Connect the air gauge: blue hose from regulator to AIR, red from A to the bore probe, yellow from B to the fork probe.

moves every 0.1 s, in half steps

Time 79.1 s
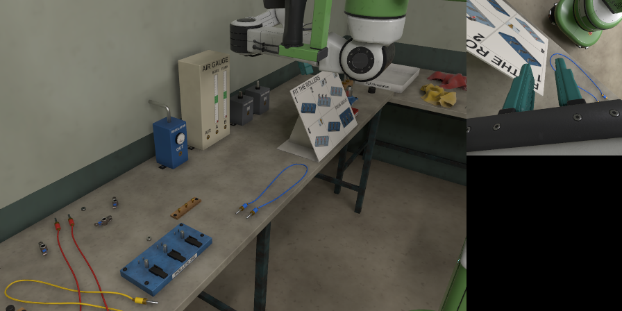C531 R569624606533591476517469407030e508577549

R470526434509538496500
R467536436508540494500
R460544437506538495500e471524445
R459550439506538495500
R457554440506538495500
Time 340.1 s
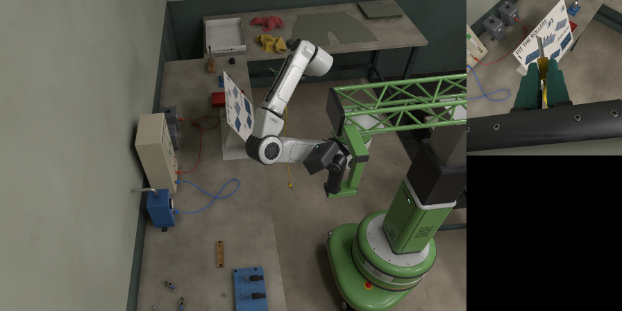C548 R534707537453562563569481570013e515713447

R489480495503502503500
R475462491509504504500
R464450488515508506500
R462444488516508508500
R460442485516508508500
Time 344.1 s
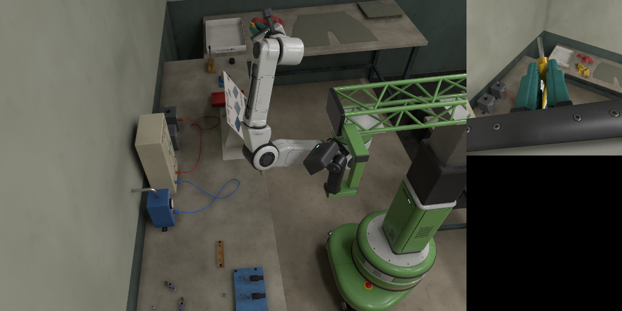C548 R511653528463516591585466541013e512718447

R492478492502498501500
R487478486504496501500
R480478482504492501500
R475476479504492501500
R470476473506490502500
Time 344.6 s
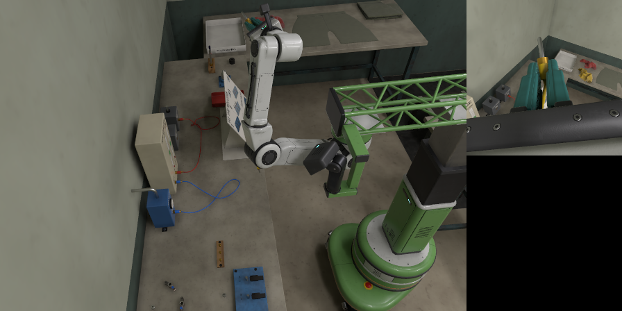C548 R507647525459514590583466544013e514715446

R463478467508488502500
R458486462508486502500
R454494457508486502500
R448496453509484504500
R443496448509482504500
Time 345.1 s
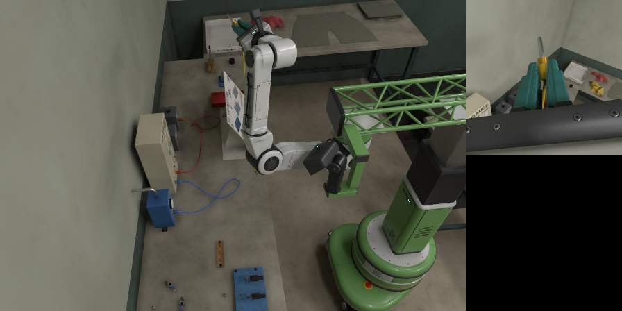C548 R495644515448507585578464551013e515718441

R437496442509480504500e507524467
R431498438511480505500e507526465
R427496433511478507500
R424496428513476507500
R422496426513474507500
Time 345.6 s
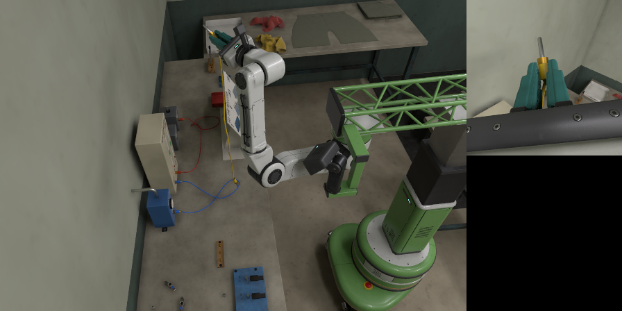C548 R477643498433496574570463561013e516725433

R420496425511474507500
R425496431510476509500
R431496434510478509500
R435496439508480508500
R443496443509480506500
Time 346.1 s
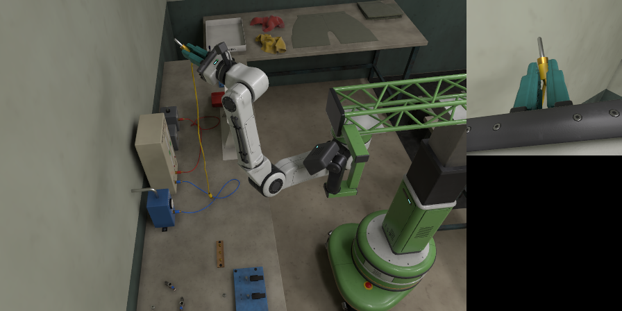C548 R458642480420485558559461571013e516731429

R447498449509482506500
R452498454507484506500
R457498460505486505500
R464498464505486505500
R469498469505488505500
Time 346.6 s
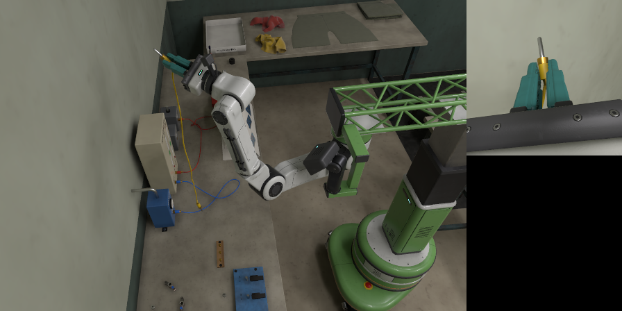C548 R446642468414478545550460577013e516734428

R474498474503490503500
R478498480501494502500
R484496483501494502500
R490498489
R495498495502498501500
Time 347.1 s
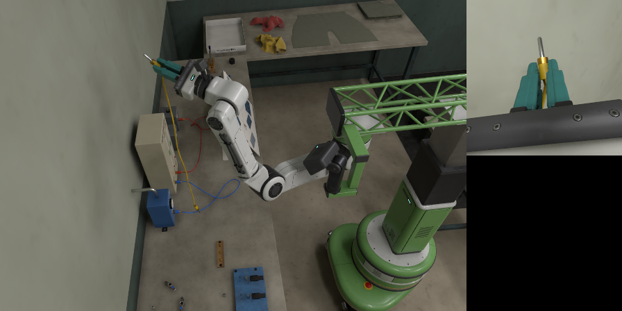C548 R441642463411475539546459579013e516735428

hold
hold
hold
hold
hold
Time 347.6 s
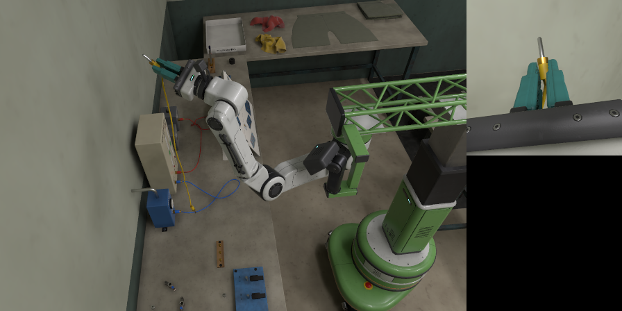C548 R440642463411475539546459579013e516735428

hold
hold
hold
hold
hold
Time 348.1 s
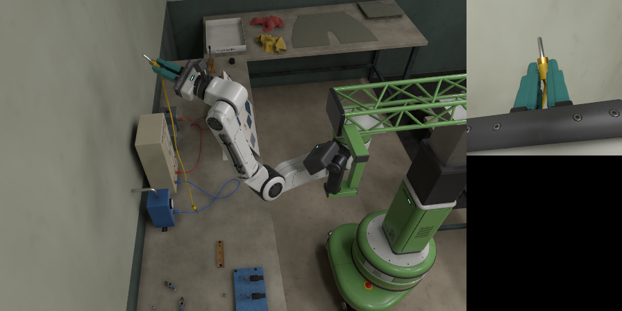C548 R440642463411475539546459579013e516735428

hold
hold
hold
hold
R496514493
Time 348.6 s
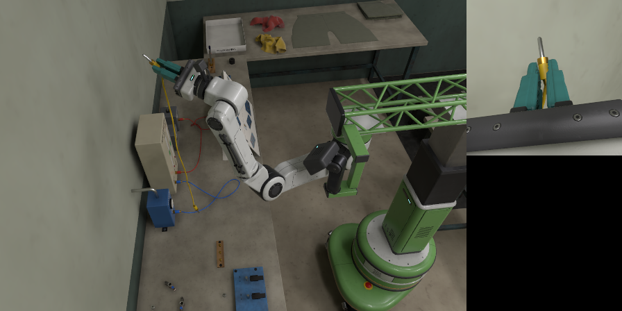C548 R440642463411475539546459579013e516735428

R491528487
R488536482
R490534483498502499500
R490536483
R490536483
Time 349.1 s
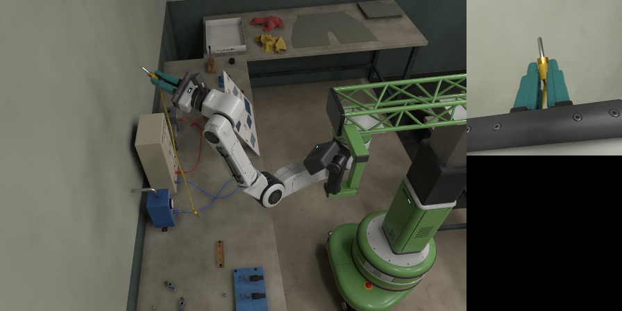C548 R438650459412476540547459579013e516742426

R500536484
R516532486
R531524492
R542516497501498502500
R550512499
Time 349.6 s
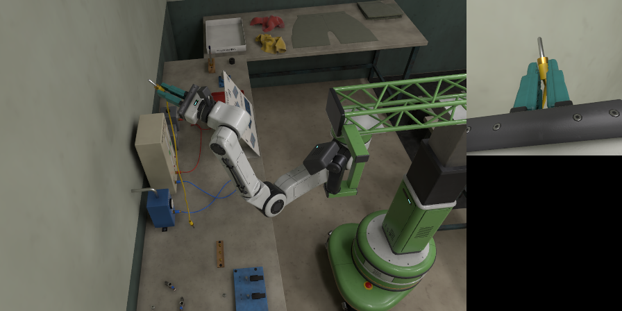C548 R443658456411475539546459579013e518751422

R550512499501498502500
R550512499
R548516500501500502500
R551520501501500502500
R553526502
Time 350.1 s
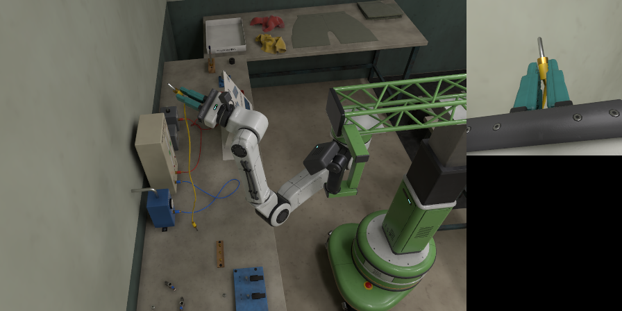C548 R456662455412472537546459579013e522758417

R561534506499500502500
R562544506
R566548509
R565550511499502498500
R561554518495504495500
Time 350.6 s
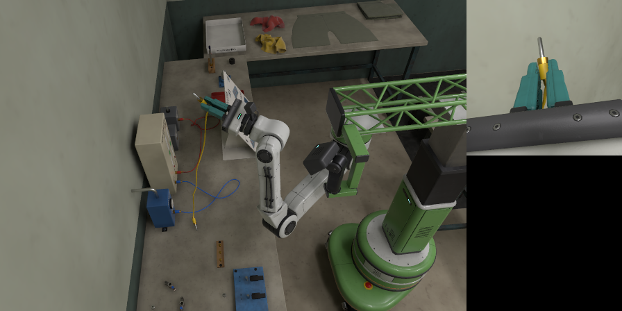C548 R472673457412472537546460579013e527769413

R555560525494504492500
R550568538489508487500
R547574550487510480500
R539576558486512476500
R533574563484514473500
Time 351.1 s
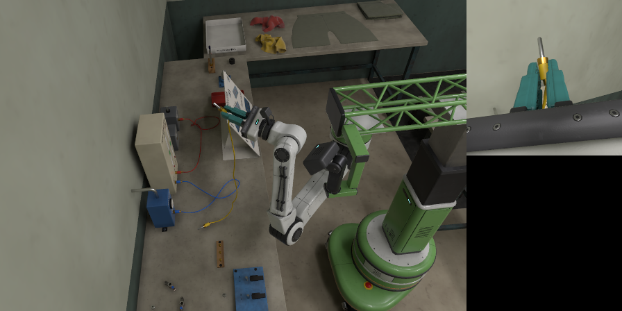C548 R485691468412487545546461579013e532775410

R529574563483514471500
R526574565483514471500
R519574567483514471500
R513574570480514472500
R504574569480512472500
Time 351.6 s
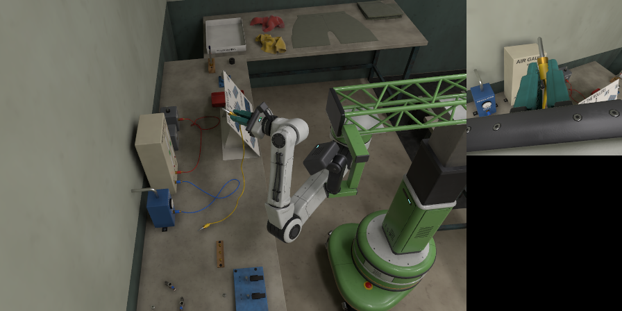C548 R490711485419517555546461580013e530772411

R498576572480510472500
R493576575481508470500
R488574576481508470500
R484574575482508473500
R484574575482506473500
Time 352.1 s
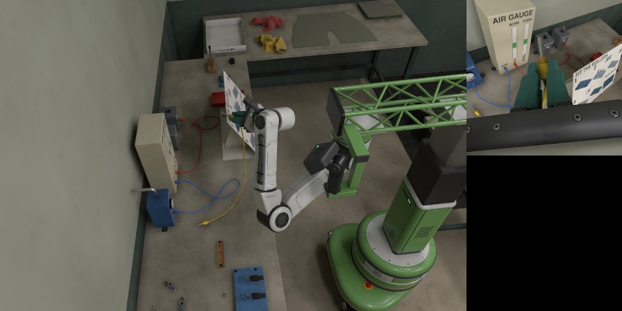C548 R488731504431546556543463583013e521768419

R487572573482506473500
R488566569482506473500
R490556555486506476500
R493540542490504483500e483486525
R496520522e494490507
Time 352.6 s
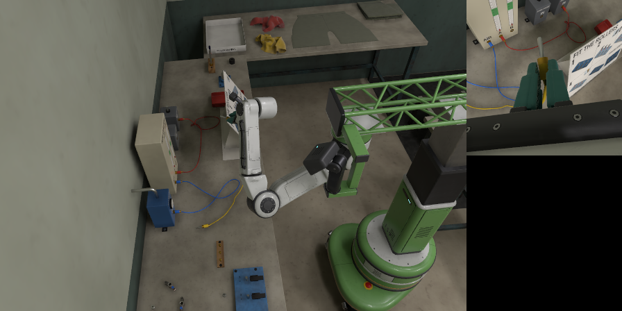C548 R485747520446567552539466585013e513765431

R498506506499500498500e500492500
R500500500
hold
hold
hold
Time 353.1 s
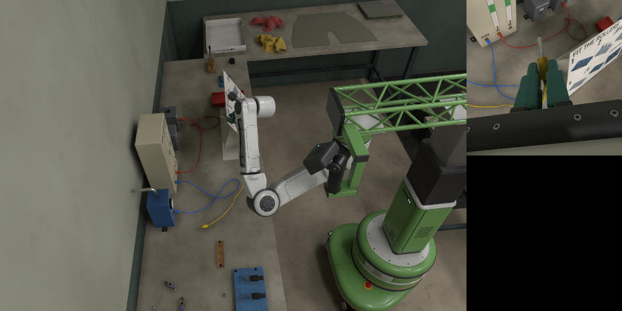C548 R485748521447568551539466586013e513764431

hold
hold
hold
hold
hold
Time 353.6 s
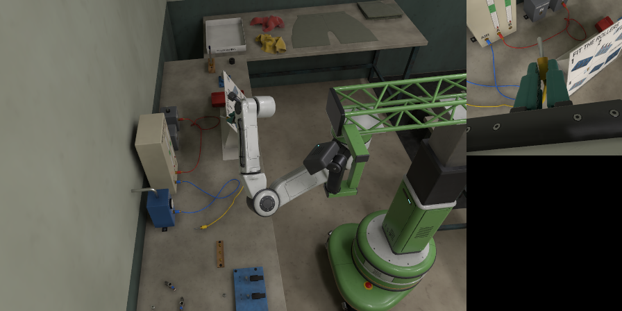C548 R485747521447568551539466586013e513764431

hold
hold
hold
hold
hold
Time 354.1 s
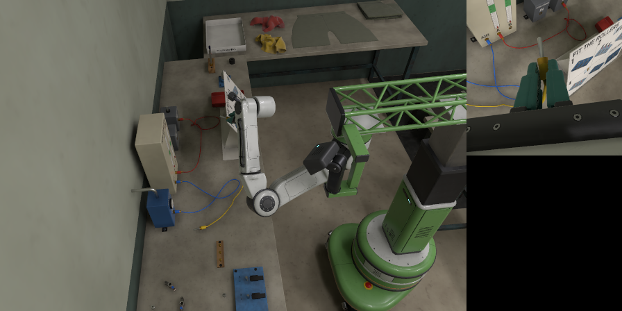C548 R485747521447568551539466586013e513764431

hold
hold
hold
hold
hold
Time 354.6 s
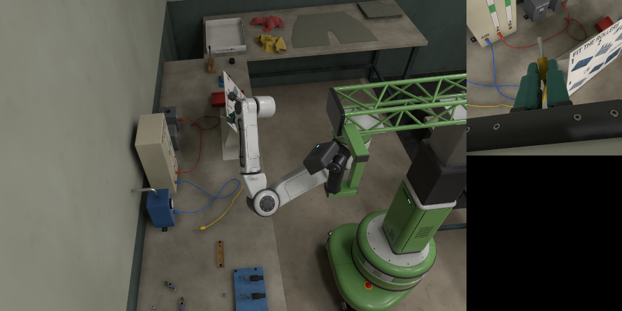C548 R485747521447568551539466586013e513764431

hold
hold
hold
hold
hold
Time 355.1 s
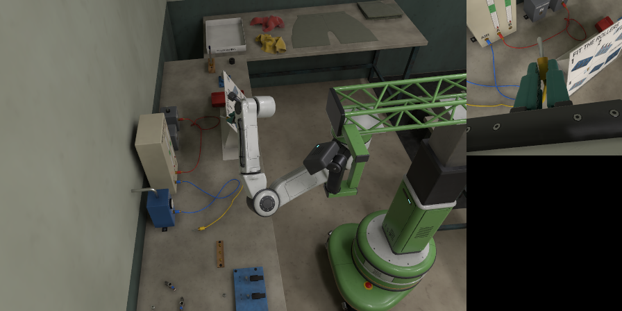C548 R485747521447568551539466586013e513764431

hold
hold
hold
hold
hold
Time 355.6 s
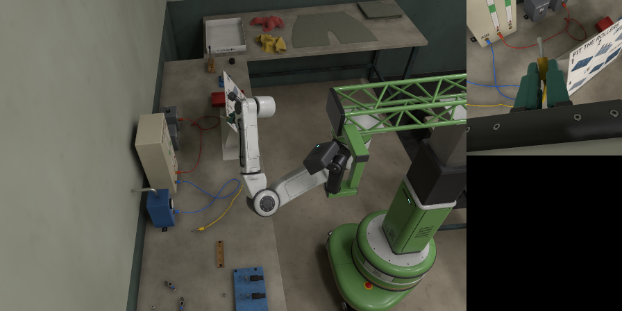C548 R485747521447568551539466586013e513764431

hold
hold
hold
hold
hold
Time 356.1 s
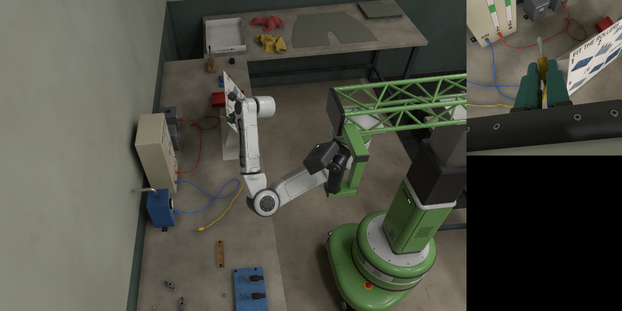C548 R485747521447568551539466586013e513764431

hold
hold
hold
hold
hold
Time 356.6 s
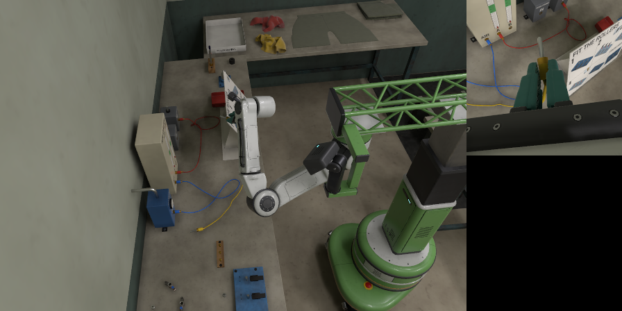C548 R485747521447568551539466586013e513764431

hold
hold
hold
hold
hold
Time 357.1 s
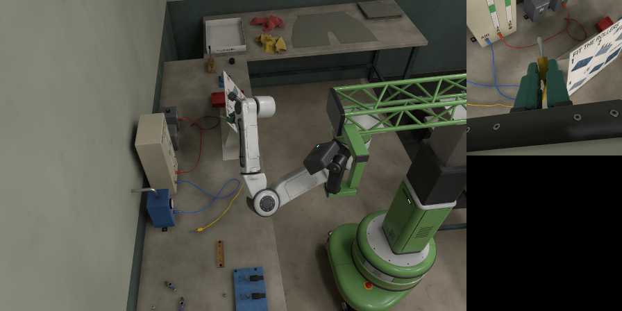C548 R485747521447568551539466586013e513764431

hold
hold
hold
hold
hold
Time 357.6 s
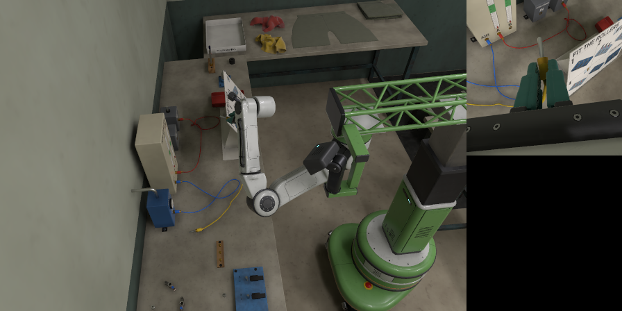C548 R485747521447568551539466586013e513764431

hold
hold
hold
hold
hold
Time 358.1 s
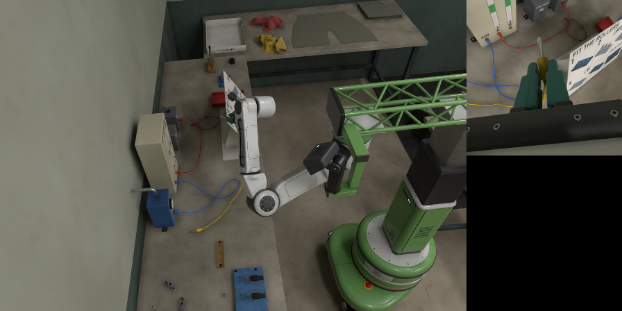C548 R485747521447568551539466586013e513764431

hold
hold
hold
R499502502
R491516510498500499500
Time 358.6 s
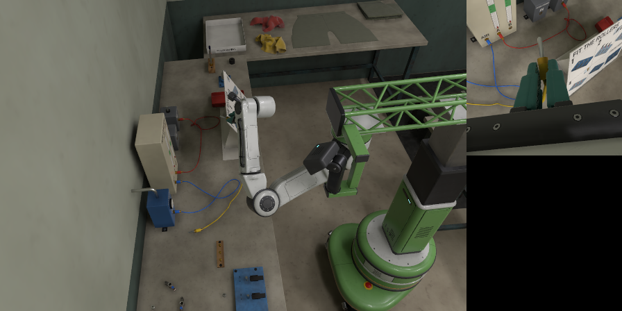C548 R484748521447568551539466586013e513764431

R480534522496498499500
R470554534495498497500
R464566542493498496500
R459574545493496496500
R457574545492496498500
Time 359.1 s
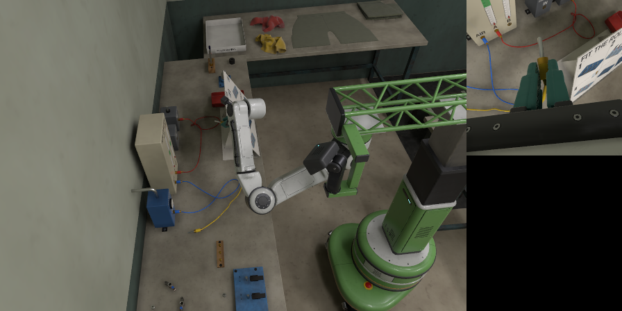C548 R477762529448572547536469588013e511770437

R458574543492496498500
R456576542492496498500
R453576537494494498500
R451578530494492500500
R447576521493488502500
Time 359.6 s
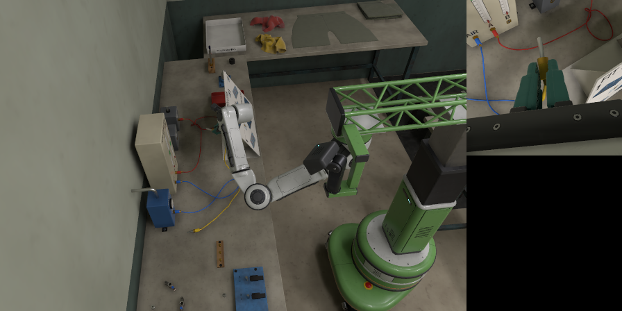C548 R464782539447575539531475591013e509778445

R444576516495488503500
R439576511495486503500
R438576506495484505500
R438576506495484505500
R439576505495484505500
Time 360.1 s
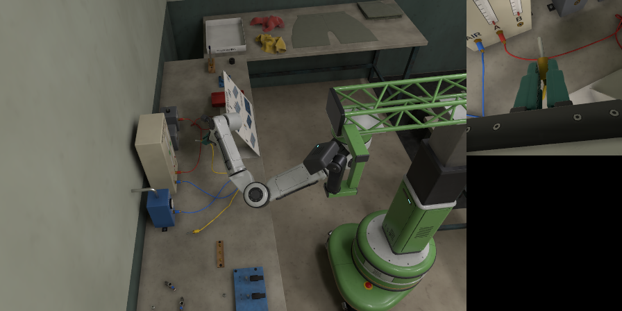C548 R449802543441576528520480596013e509785452

R441576505495484505500
R441576505495484503500
R443578506496482501500
R445580504496480501500
R450578503496480499500
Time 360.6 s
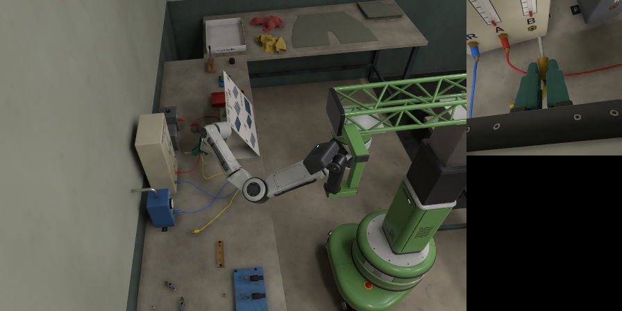C548 R434823544437576515506485599013e509790462

R453576504497480497500
R462562504497484497500
R474544504498488499500
R485520500
R496506499500498500500
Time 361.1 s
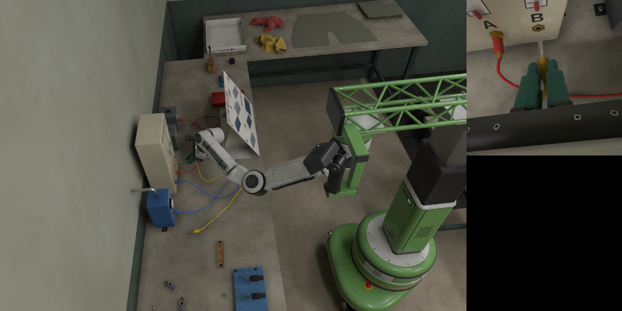C548 R425837545437577505494488599013e508792472

hold
hold
hold
hold
hold
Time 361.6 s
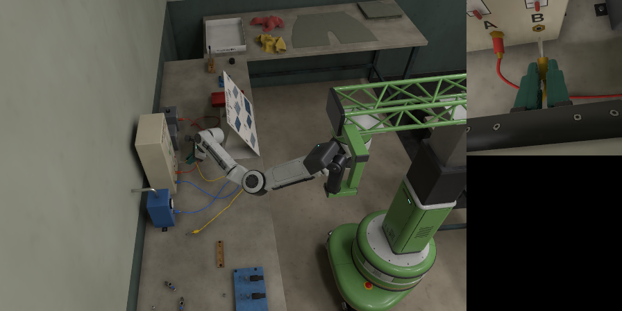C548 R425837545437577505493488599013e508792472

R498498499
hold
hold
hold
hold
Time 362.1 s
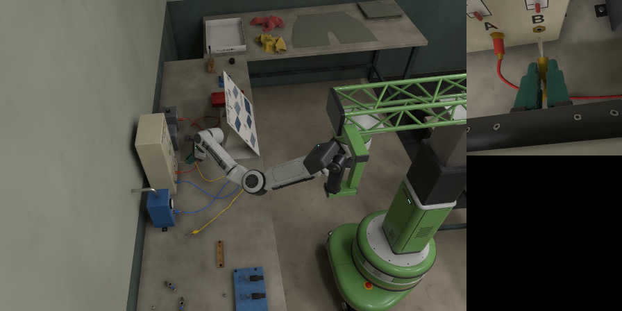C548 R425837545437577505493488599013e508792472

hold
hold
hold
hold
hold
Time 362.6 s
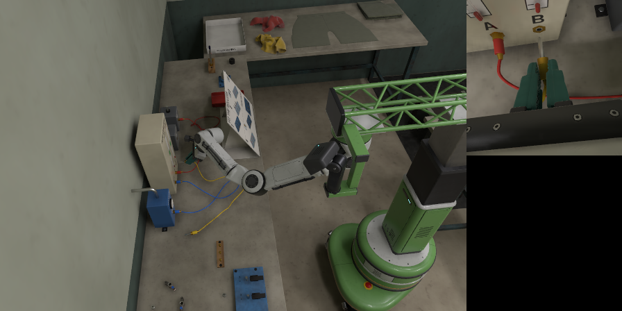C548 R425837545437577505493488599013e508792472

hold
hold
hold
hold
hold
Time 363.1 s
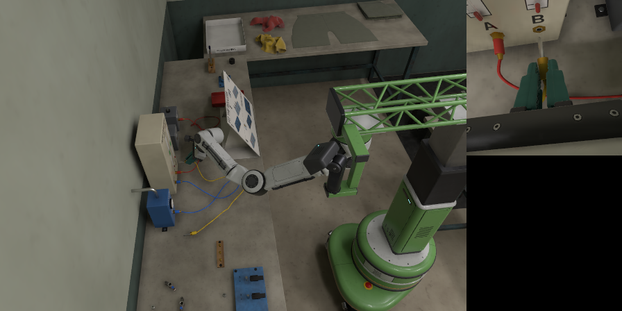C548 R425837545437577505493488599013e508792472

hold
hold
hold
hold
hold
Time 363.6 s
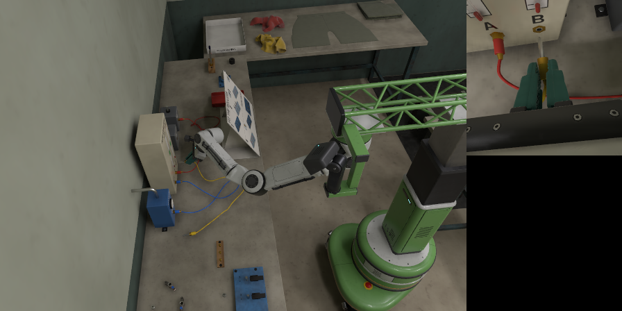C548 R425837545437577505493488599013e508792472

hold
hold
hold
hold
hold
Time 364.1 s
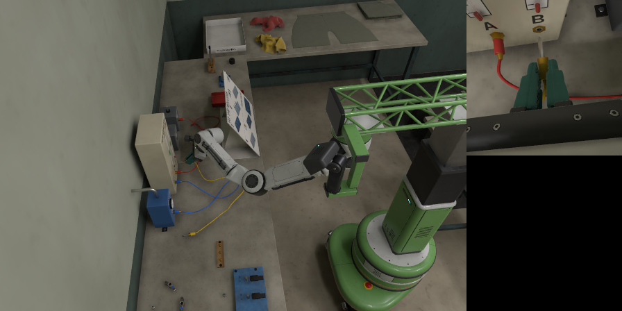C548 R425837545437577505493488599013e508792472

hold
hold
hold
hold
hold
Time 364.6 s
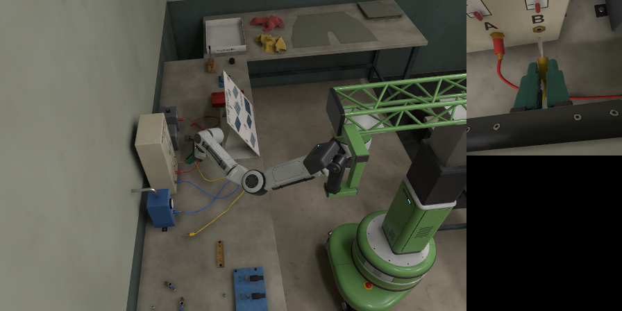C548 R425837545437577505493488599013e508792472

hold
hold
hold
hold
hold
